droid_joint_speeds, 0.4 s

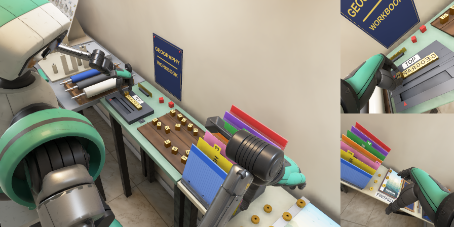R joints -8 64 53 120 75 -97 8, 380 -459 1093, 0 0 -100, 100 0 0, 96, tips 15 -12 123, 21 106 124, 4 106 125, -13 107 122, -28 104 102. L joints 102 87 -119 120 46 -44 56, 454 348 850, -1 1 -100, -100 -4 1, 6, tips 15 -33 124, 15 -62 125, 7 -45 62, -10 -42 56, -22 -41 51. Torso joints 256. Base. Camera 24 -621 1585, 44 63 -64, 82 -58 0

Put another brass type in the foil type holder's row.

[0.00, 0.00, 0.00, 0.00, 0.00, 0.00, 0.00, 0.00, 0.000, 0.000, 0.000, 0.000, 0.000, 0.000, 0.000, 0.000, 0.000, 0.000, 0.000, 0.000, 0.000, 0.000, 0.000, -0.04, -0.03, -0.02, -0.03, -0.06, 0.04, 0.06, 1.00, 0.000, 0.000, 0.000, 0.000, 0.000, 0.000, 0.000, 0.000, 0.000, 0.000, 0.000, 0.000, 0.000, 0.000, 0.000, 0.000, 0.000, 0.000, 0.000]
